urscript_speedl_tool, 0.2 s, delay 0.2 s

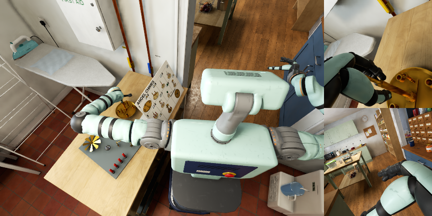R 535 570 617, -52 37 77, 82 -3 57, 81, tips 13 -10 103, 18 89 104, 3 90 105. L -340 874 653, 1 100 -1, 44 -1 -90, 18, tips 12 -24 105, 20 -54 105, 5 -54 105. Base. Camera 1871, -5 83 55, 100 6 0

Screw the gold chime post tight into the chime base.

speedl(in_tool([-0.001, 0.003, 0.002, 0.00, 0.00, 0.00]), a=5) # right
rq_move(0) # right
set_thumb([0.000, 0.000, 0.000]) # right
set_index([0.000, 0.000, 0.000]) # right
set_middle([0.000, 0.000, 0.000]) # right
speedl(in_tool([0.004, 0.000, -0.003, 0.01, 0.03, -1.96]), a=5) # left
rq_move(199) # left
set_thumb([0.000, 0.000, 0.000]) # left
set_index([0.000, 0.000, 0.000]) # left
set_middle([0.000, 0.000, 0.000]) # left
set_base([0.000, 0.000, 0.00])
